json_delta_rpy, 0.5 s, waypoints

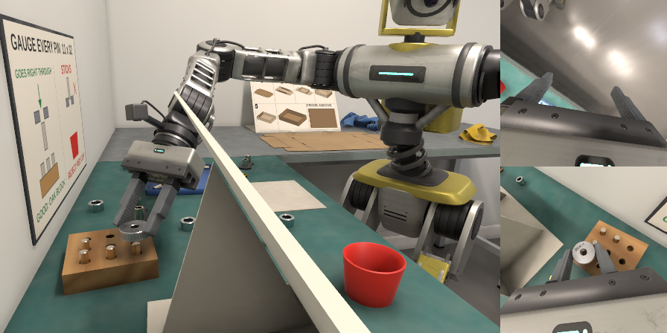R 663 -108 875, 65 26 -71, 37 -93 0, 42. L 303 463 960, 0 0 -100, 0 100 0, 110. Base. Camera 882 324 1096, -69 -67 -28, -70 71 3

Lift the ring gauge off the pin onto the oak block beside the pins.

{"right": {"position": {"x": 13.6, "y": -35.7, "z": 1.9}, "rotation": {"roll": 0.1, "pitch": 0.0, "yaw": -0.1}, "grip": 0.29}, "left": {"position": {"x": -0.1, "y": 0.0, "z": 0.0}}, "base": {"forward": -0.3, "left": 0.0, "turn_left": 0.0}}
